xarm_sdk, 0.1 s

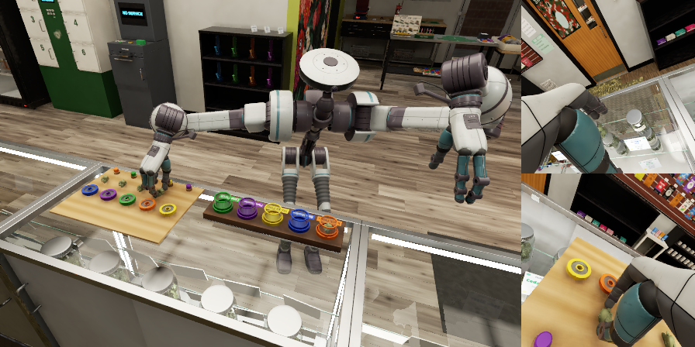R 567 -638 30, 2 -2 -100, 88 -48 2, 15, tips 21 32 153, 23 80 155, 8 54 93. L 832 172 264, 0 0 -100, -100 0 0, 119, tips 21 14 152, 30 -130 154, 6 -130 154. Base. Camera 1462 -301 678, -84 2 -54, 1 100 2
right.set_servo_cartesian([566.8, -638.4, 30.4, 178.6, 0.3, 61.6])
right.set_gripper_position(105)
right.move_thumb(21.3, 31.7, 153.4)
right.move_index(23.1, 79.6, 155.4)
right.move_middle(8.4, 54.2, 92.7)
left.set_servo_cartesian([831.7, 172.4, 264.2, 180.0, 0.0, -90.0])
left.set_gripper_position(850)
left.move_thumb(21.5, 13.6, 151.9)
left.move_index(29.9, -129.6, 153.6)
left.move_middle(5.8, -130.1, 154.5)
base.move(0.0, 0.0, 0.0)

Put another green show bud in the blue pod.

right.set_servo_cartesian([566.8, -638.4, 32.0, 178.6, 0.3, 61.6])
right.set_gripper_position(0)
right.move_thumb(21.4, 36.6, 152.4)
right.move_index(24.1, 74.1, 153.3)
right.move_middle(8.4, 53.7, 89.2)
left.set_servo_cartesian([831.7, 172.5, 264.4, 180.0, 0.0, -90.0])
